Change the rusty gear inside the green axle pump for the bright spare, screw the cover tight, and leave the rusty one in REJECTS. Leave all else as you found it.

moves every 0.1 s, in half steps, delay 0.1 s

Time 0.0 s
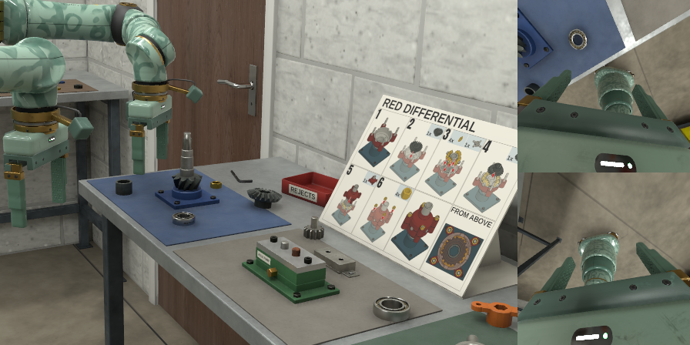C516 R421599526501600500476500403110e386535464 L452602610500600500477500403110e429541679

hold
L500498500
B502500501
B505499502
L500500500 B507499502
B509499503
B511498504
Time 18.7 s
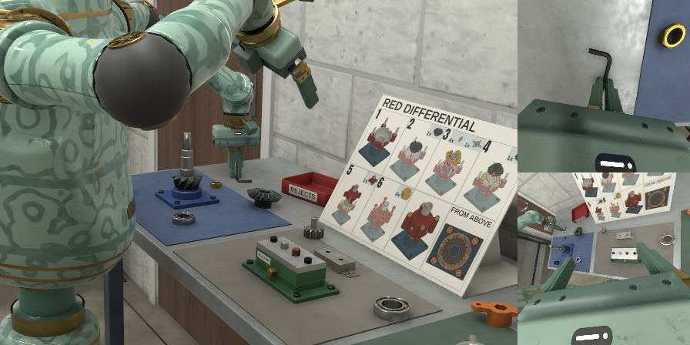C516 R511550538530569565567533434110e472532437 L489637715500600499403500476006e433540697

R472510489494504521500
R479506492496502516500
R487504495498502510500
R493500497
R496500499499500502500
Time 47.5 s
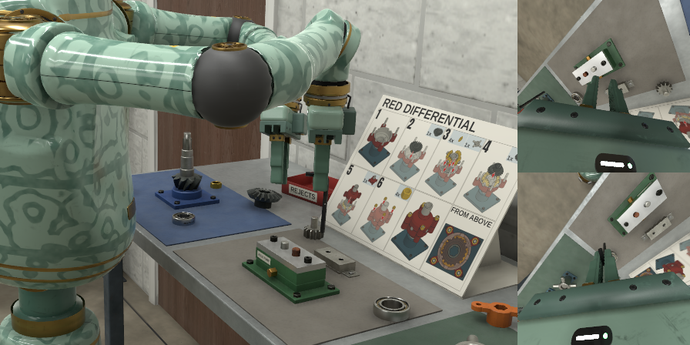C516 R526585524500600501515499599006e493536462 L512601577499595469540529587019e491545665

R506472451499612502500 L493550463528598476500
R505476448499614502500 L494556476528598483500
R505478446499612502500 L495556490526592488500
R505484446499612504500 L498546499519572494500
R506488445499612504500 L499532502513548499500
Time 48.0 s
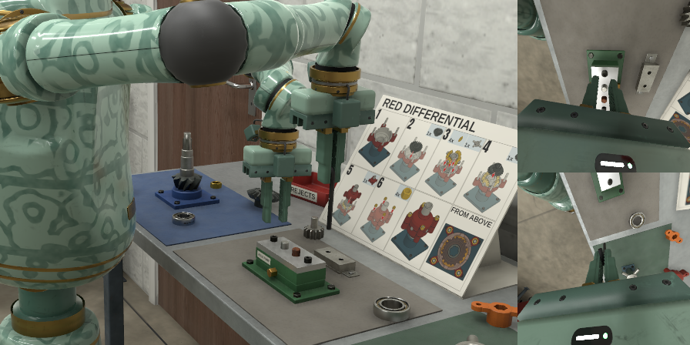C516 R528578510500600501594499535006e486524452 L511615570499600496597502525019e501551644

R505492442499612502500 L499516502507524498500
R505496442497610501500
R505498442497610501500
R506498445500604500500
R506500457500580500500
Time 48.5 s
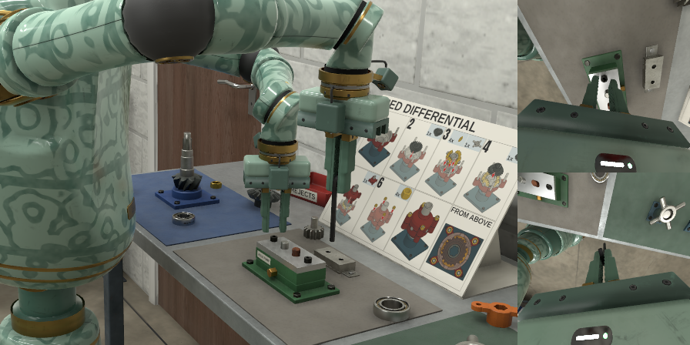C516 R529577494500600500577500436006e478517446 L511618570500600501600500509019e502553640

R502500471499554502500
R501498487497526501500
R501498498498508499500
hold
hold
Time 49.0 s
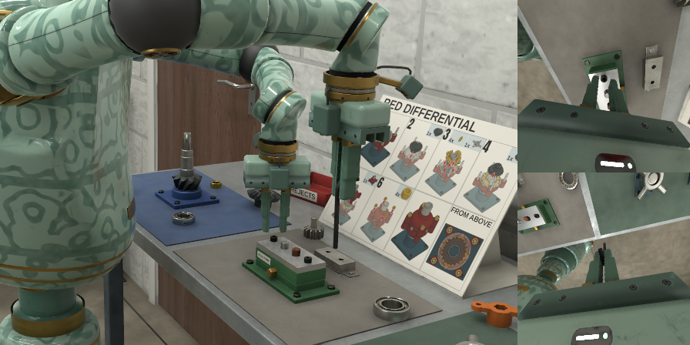C516 R530578489500600500551500414006e475515443 L511618570500600500600500509019e502553640

R498498499 L500508500500508500500
L500516500500518500500
L498520499500520500500
L498518499498518499500
L499510502498512499500
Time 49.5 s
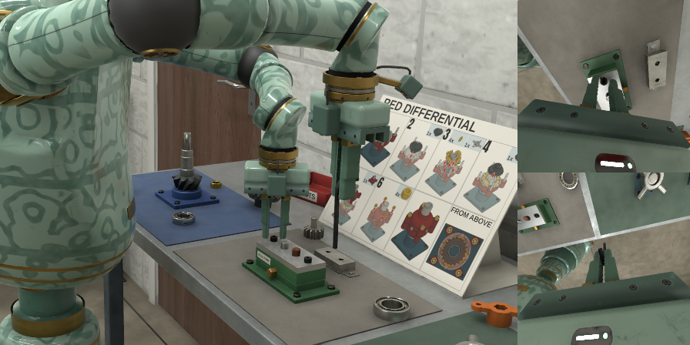C516 R530577489500600500551500414006e475515443 L511622570500600500600500498019e501556640

L499502502500504500489
hold
hold
hold
L498498499500492500500
L498498499500450500500
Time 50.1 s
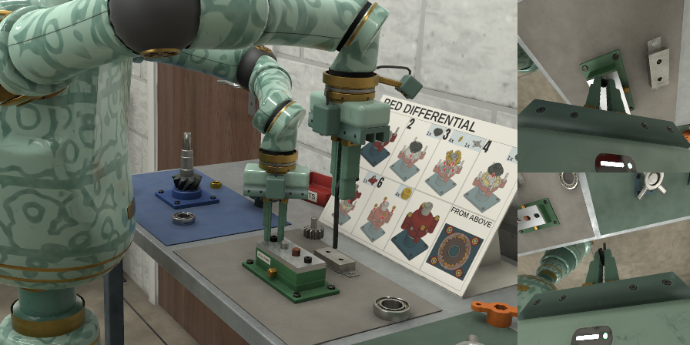C516 R530577489500600500551500414006e475515443 L511623570500600500600500494012e501557640

L498498499500406500500
L498498499500386500500
L500498500500382500500
L500498500500380500500
L500498500500380500500
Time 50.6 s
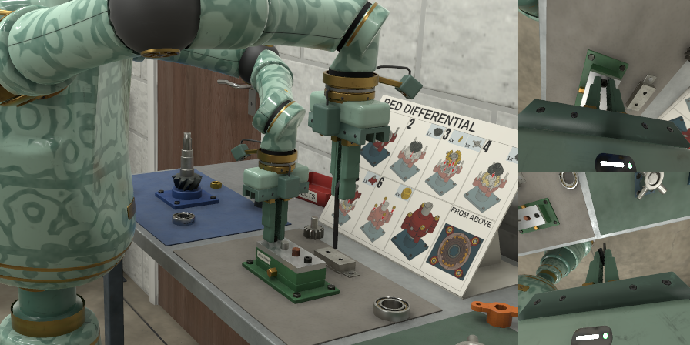C516 R530577489500600500551500414006e475515443 L511623570500600500573500568012e502553640

L500498500500382500500
L500500500500382500500
L500500500500380500500
L500500500500382500500
L500500500499382502500
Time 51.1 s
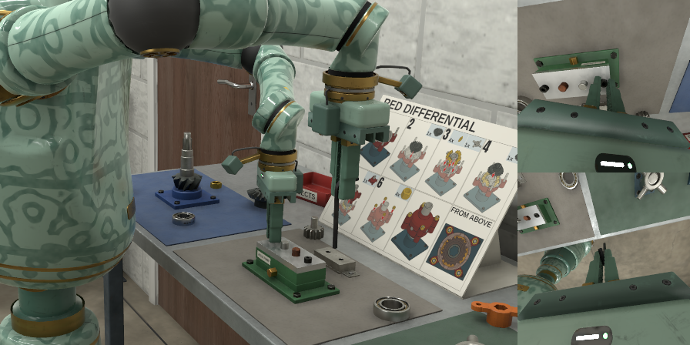C516 R530577489500600500551500414006e475515443 L511623570500600500470500595012e503548639

L500500500499382502500
L499500502502380501500
L499500502502380501500
L499500502502382501500
L499500502500382500500
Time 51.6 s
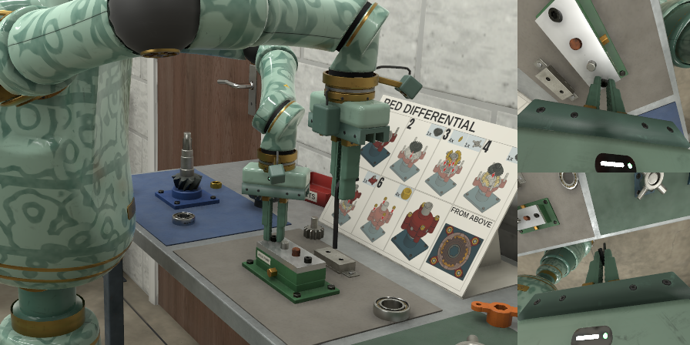C516 R530577489500600500551500414006e475515443 L511623570500600500401500514012e504543637

L497500501500382500500
L497500501500382500500e503472486
L497500501499382502500
L497500501501380503500
L497500501501380503500
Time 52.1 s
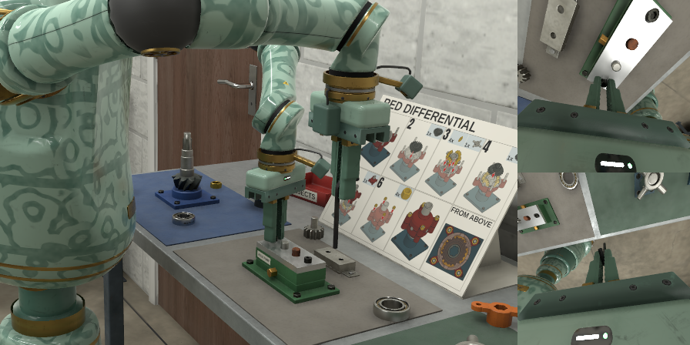C516 R530577489500600500551500414006e475515443 L511622570501600500444500417012e505536635

L497500501500382500500
L497500501500380500500
L497500501500390500500
L497500501502430501500
hold
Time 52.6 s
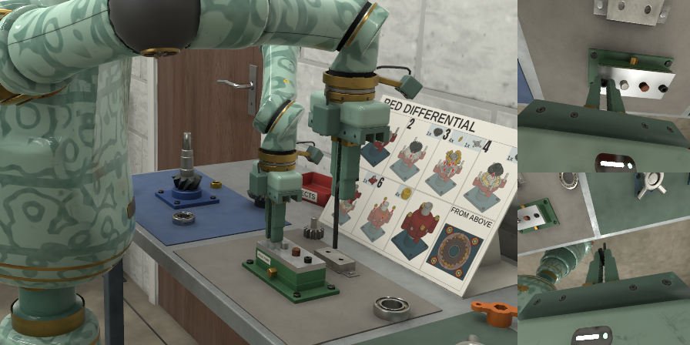C516 R530577489500600500551500414006e475515443 L511622570500600500549500413012e505530631

L497500501500496500500
hold
hold
L497500501500550500510
L497500501500598500507
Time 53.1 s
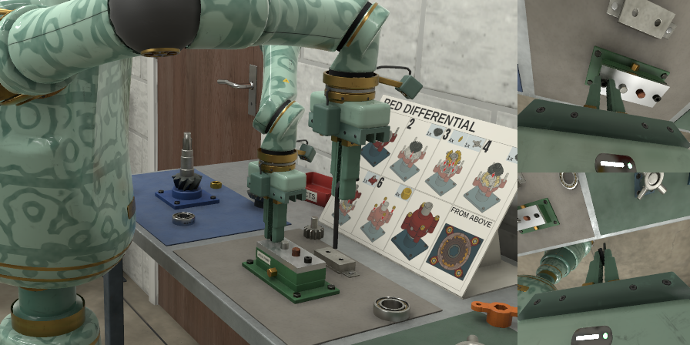C516 R530577489500600500551500414006e475515443 L511622570500600500558500419012e505529631

L500500500500616500500
L500498500500614500500
L498498499500616500500
L500498500500616500500
L500500500500616500500
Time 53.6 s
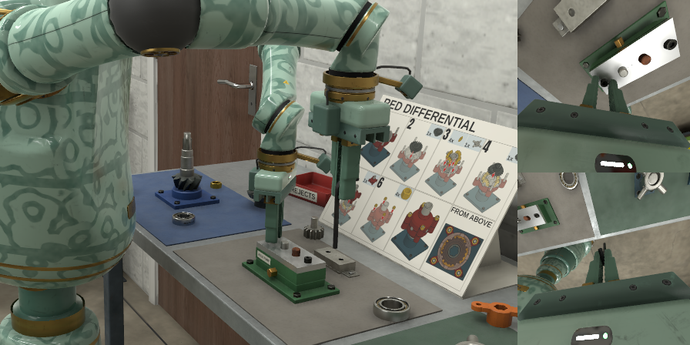C516 R530577489500600500551500414006e475515443 L511622570500600500462500408019e505535634

L500500500500614500500
L500498500500614500500
L498498499500616500500
L498500499498616499500
L500500500498616499500
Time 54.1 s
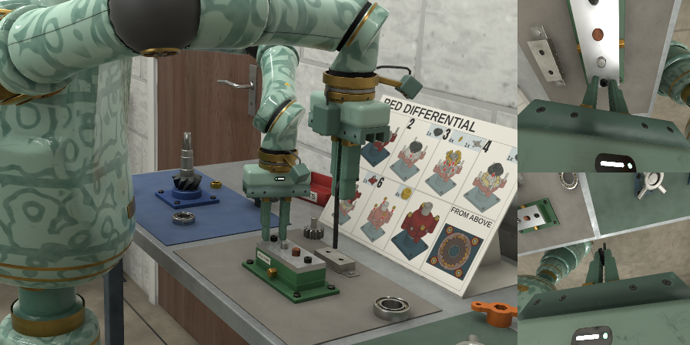C516 R530577489500600500551500414006e475515443 L511622570500600500400500491019e504541637

L500500500501616498500
L500500500501614498500
L498500499500616500500
L500498500500614500500
L499498502498614499500
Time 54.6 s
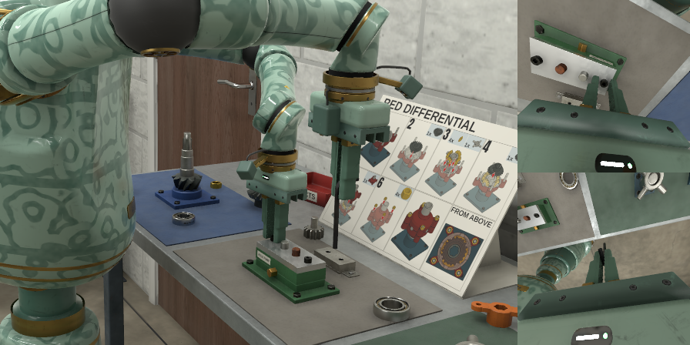C516 R530577489500600500551500414006e475515443 L511623570500600500447500585019e503547638

L499500502498616499500
L498500499500616500500
L498500499500616500500
L498498499498614499500
L500498500499614497500
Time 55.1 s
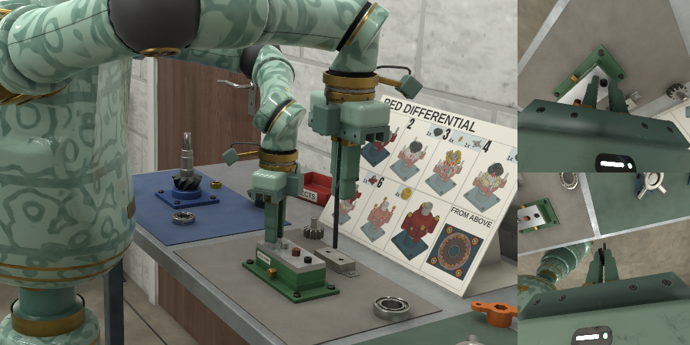C516 R530577489500600500551500414006e475515443 L511622570499600500550500586019e502552640

L500500500501616498500
L500500500500608500490
L500498500500568500500
L499500502
hold
